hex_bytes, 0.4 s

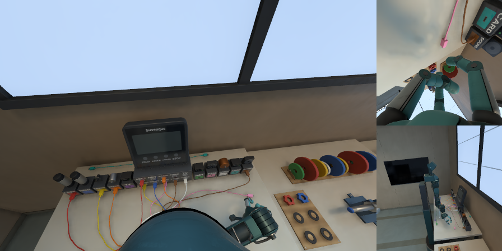R 331 722 148, 48 69 54, 34 -71 61, 37, tips 0 29 107, 22 13 152, -22 13 152. Base. Head -8 45. Camera 805, 0 71 70, 100 0 0

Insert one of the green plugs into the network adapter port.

7645AC5C180059CA92BF7800800800800800800800800800800800800800800
